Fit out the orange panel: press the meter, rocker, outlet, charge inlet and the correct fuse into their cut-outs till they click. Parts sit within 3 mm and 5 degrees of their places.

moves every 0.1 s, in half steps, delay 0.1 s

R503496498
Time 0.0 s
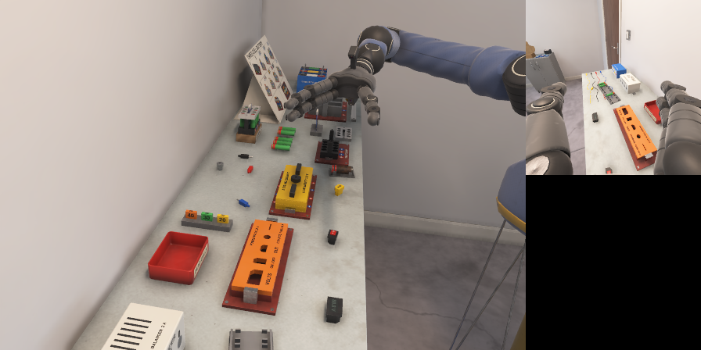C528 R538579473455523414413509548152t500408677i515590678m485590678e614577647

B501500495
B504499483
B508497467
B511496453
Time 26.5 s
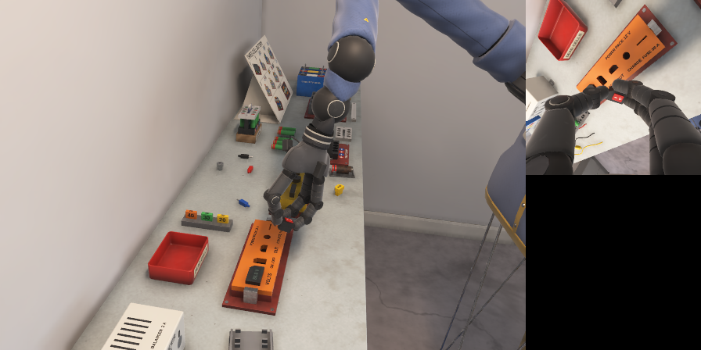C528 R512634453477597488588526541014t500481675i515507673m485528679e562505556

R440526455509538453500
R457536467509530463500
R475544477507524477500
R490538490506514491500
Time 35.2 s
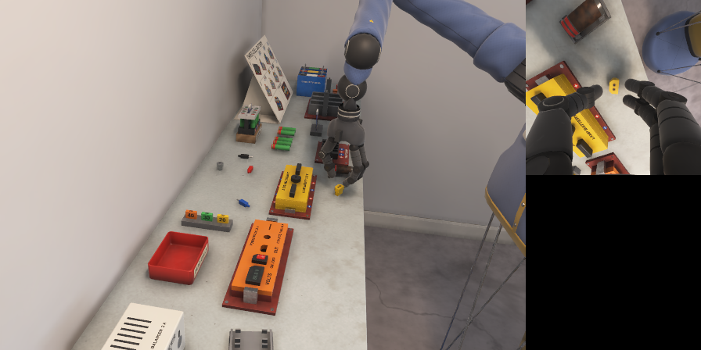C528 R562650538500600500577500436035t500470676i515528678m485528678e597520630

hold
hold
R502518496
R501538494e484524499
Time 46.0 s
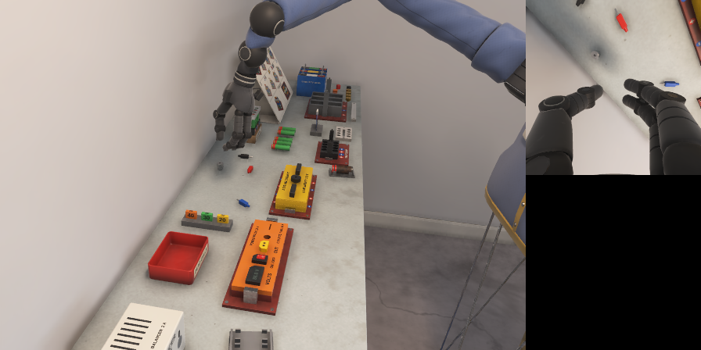C528 R475631557480598502558513419033t500471676i515527678m485527678e580521614

R464556585496518465500
R480570556500514477500e449548456
R491570524501510489500e463544471
R501550504502506496500
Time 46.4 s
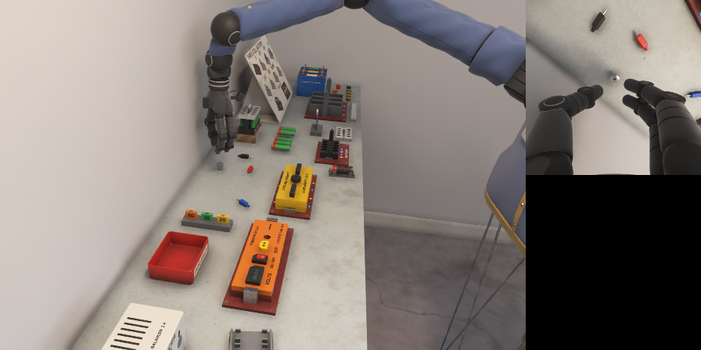C528 R470646571500600499550500413033t500471676i515527678m485527678e571531607

R503526500
R503512498
hold
hold
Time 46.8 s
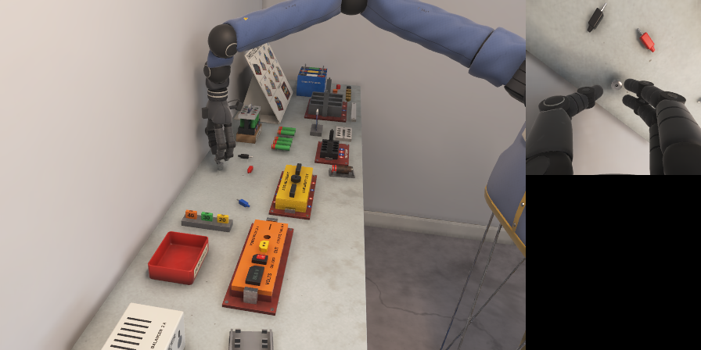C528 R470650571500600500549500413033t500471676i515527678m485527678e570533606

hold
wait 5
R503494498
hold
R502496499
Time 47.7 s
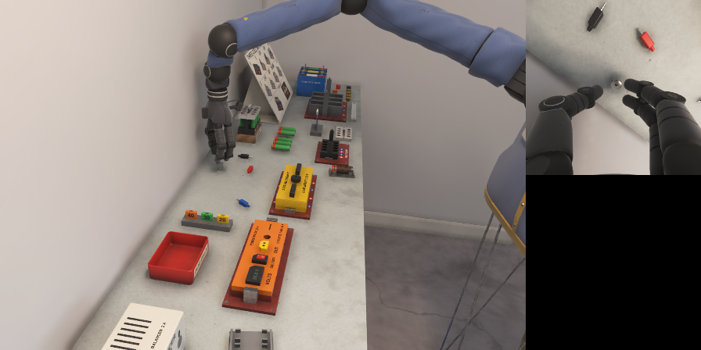C528 R470650571500600500549500413033t500471676i515527678m485527678e570533606

hold
R503500498
R508518497
R510536497
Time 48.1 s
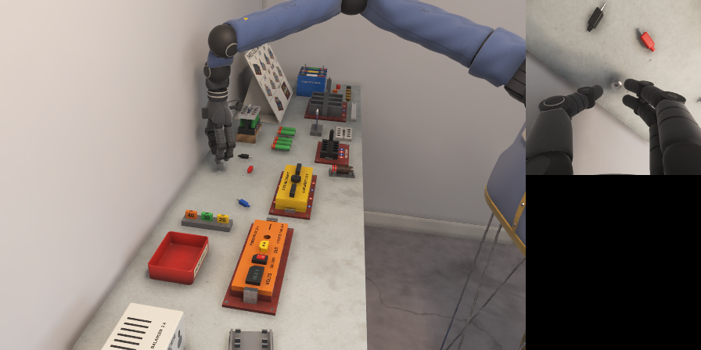C528 R471651571500600500549500413033t500471676i515527678m485527678e570534607

R508536497
R503524498
R503510498
hold
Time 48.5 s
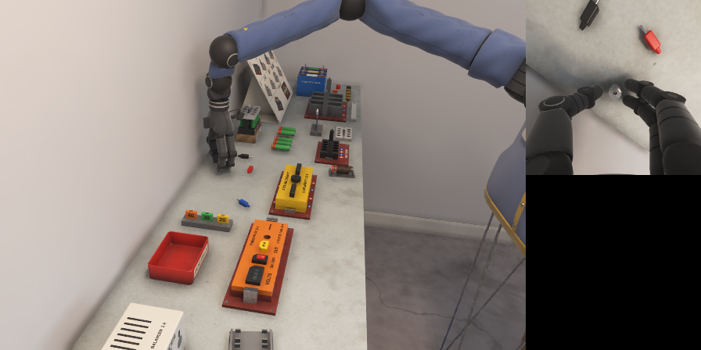C528 R471658571500600500549500413033t500471676i515527678m485527678e569537608

hold
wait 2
Rt500504500i500496500m500495500
Rt500505500i500495500
Rm500495500
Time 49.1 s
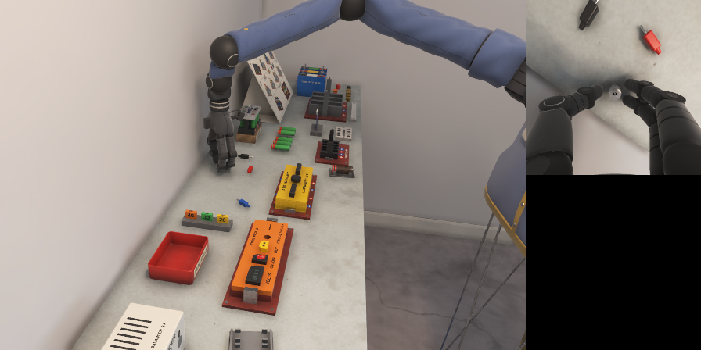C528 R471658571500600500549500413030t500473676i515525678m485525678e570537608

Rt500505500i500495500m500495500
Rt500505500i500495500m500495500
Ri500495500m500495500
Rt500505500i500495500m500495500
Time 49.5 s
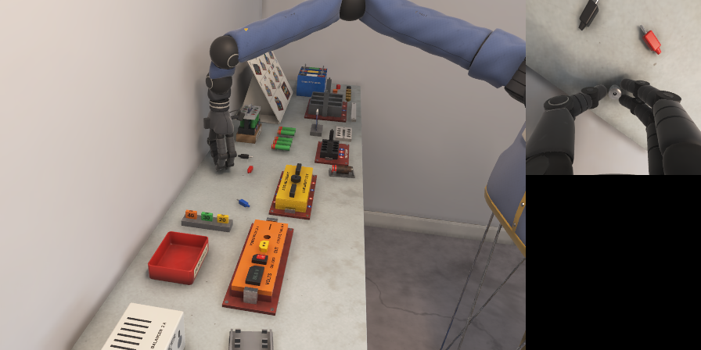C528 R471658571500600500549500413018t500479676i515519678m485519678e570537608

Rt500504500i500495500m500495500
Rt500499500i500495500m500499500
Rt500499500i500495500
Rt500506498i500497499m500495498
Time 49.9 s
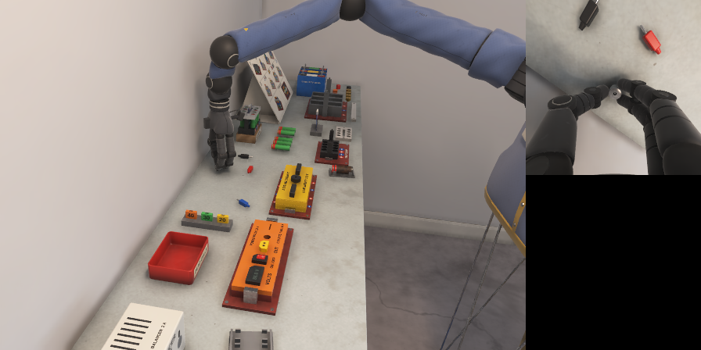C528 R471658571500600500549500413013t500480677i515515678m485517679e570537608

Rt500516494i500493496m500489496
R502494499t500520492i500490495m500486495
R502472499t500517493i500489495
R502444496m500485494
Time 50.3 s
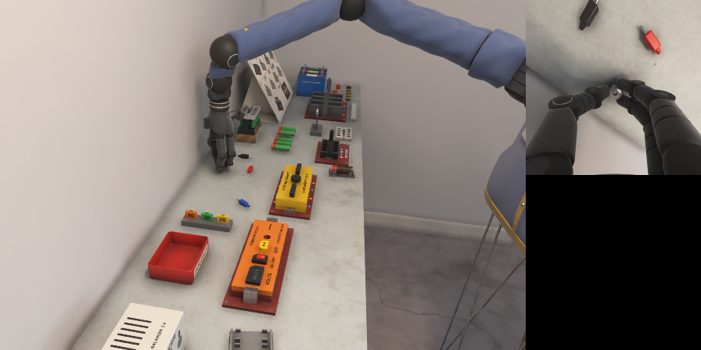C528 R471657571500600500549500413009t500484676i515514678m485516678e570536608

R506414488501494504500i500488495e514458499
R512398473501490512500e529440508
R524404446504486525500
R534422419507480535500
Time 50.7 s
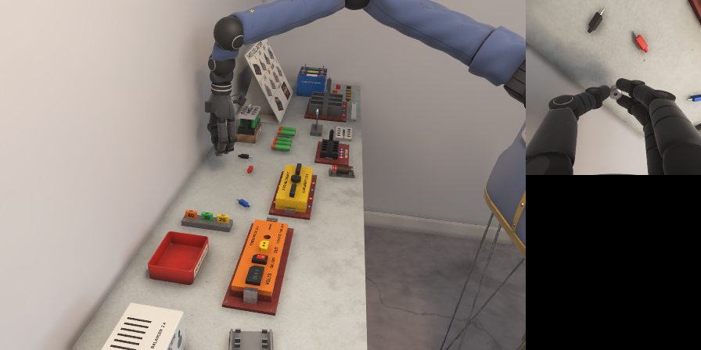C528 R473639567493600501553505415008t500484676i515513677m485516678e577524612

R543448402507478542500t500516493m500484494
R546470389506476544500t500518492i500486494m500482493e534486532
R547488384505474536500t500521490i500484493m500480492e514492512
R544496380505472529500e496498495
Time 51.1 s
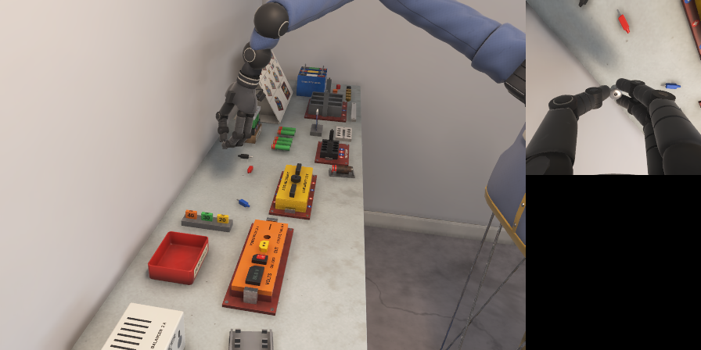C528 R480629549466594503561525425008t500484676i515513677m485516678e584519617

R543498382504472515500m500480491e481496475
R544498383504472502500e471492459
R543496382505470496500t500519491i500486494m500482492e467486447
R544498380505470494500t500517492i500488495m500484493e465486441
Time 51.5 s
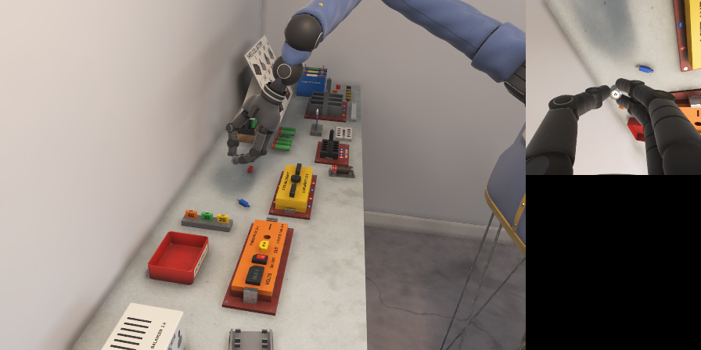C528 R489629520454589498573536442007t500484676i515512677m485516678e579515607

R542496384505470484500t500516493i500489496m500484494e461486429
R538496385507472472500t500515493i500490496m500485494e453486412
R534498386508474461500t500517492i500488495m500484493e447490395
R535508385510474454500t500519491i500486494m500482492e442498375
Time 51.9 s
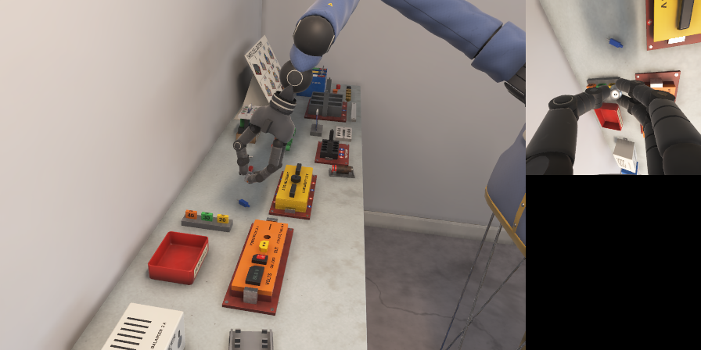C528 R498629494469595494588527461008t500484676i515513677m485516678e569511587

R535522388509476456500t500522489i500484493m500480491e442512368
R533536394508480458500
R524552426507484472500t500521490i500485493
R514562459503490485500t500516493i500489495m500484493
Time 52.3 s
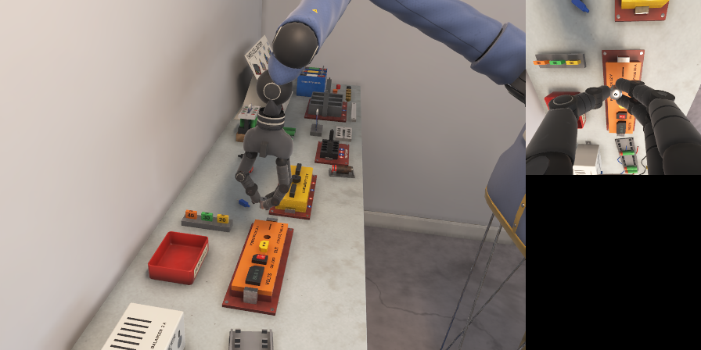C528 R506635471500600498598499478007t500484676i515512677m485516678e558515561

R509550486502494493500m500484494
R504530495t500514494i500490496m500485494
R502510496
R503502498
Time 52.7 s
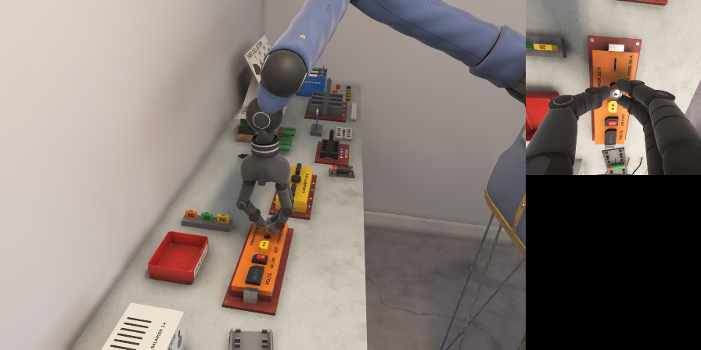C528 R507645468505600499598495482008t500484676i515513677m485516678e554520557

R502498499
hold
hold
hold
